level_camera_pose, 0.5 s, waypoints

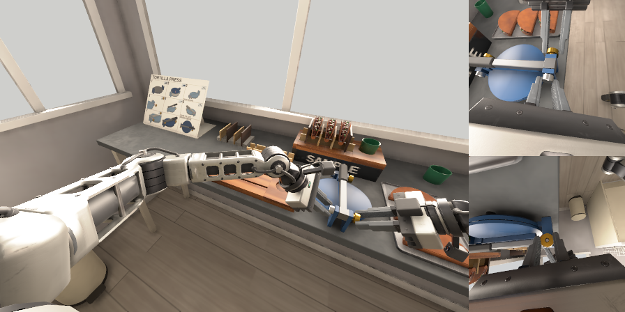R 323 376 268, -64 64 42, -46 11 -88, 24. L 248 377 307, 74 67 -10, -43 36 -83, 20. Base. Head 24 34. Camera 437, 0 56 83, 100 0 0
R581594317436564542454511412024 L562594327574567490457536417020 B500500500 E500500

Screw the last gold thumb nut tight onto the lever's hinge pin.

R581594317419558510458456421000 L562594327588544515471578445035
